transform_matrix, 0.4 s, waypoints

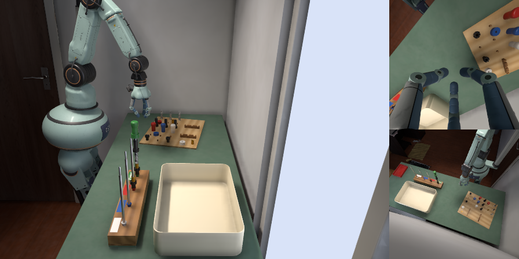R 310 -90 212, 3 0 -100, 94 34 3, 27, tips 0 -21 147, 19 11 147, -19 11 147. Base. Camera 528 -1519 776, 3 91 -41, 100 -2 3
matrix: -0.343 0.939 0.030 0.310 0.939 0.343 -0.002 -0.090 -0.012 0.028 -1.000 0.212; gripper: 0.027; thumb: 0.000 -0.021 0.147; index: 0.019 0.011 0.147; middle: -0.019 0.011 0.147
base: 0.000 0.000 0.000

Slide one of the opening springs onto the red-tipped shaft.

matrix: -0.342 0.939 0.011 0.349 0.940 0.342 0.000 0.055 -0.004 0.010 -1.000 0.181
